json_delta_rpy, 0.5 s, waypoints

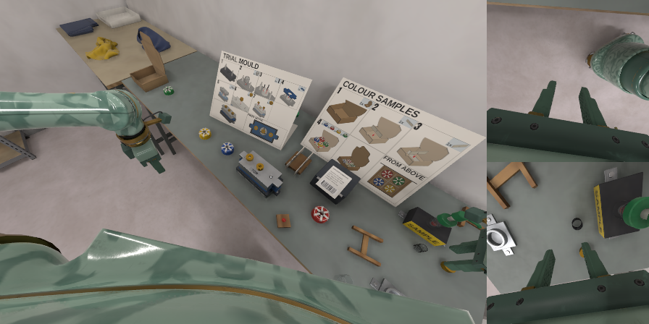R 267 -527 100, -1 1 -100, 81 -59 -1, 45. L 353 332 170, 0 0 -100, -70 -71 0, 39. Base. Camera 119 14 613, 55 11 -83, 19 -98 0

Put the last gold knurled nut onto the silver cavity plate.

{"right": {"position": {"x": -7.5, "y": -63.3, "z": -39.8}, "rotation": {"roll": -0.5, "pitch": -0.1, "yaw": -1.0}}, "left": {"position": {"x": 0.1, "y": 0.1, "z": 0.0}}}
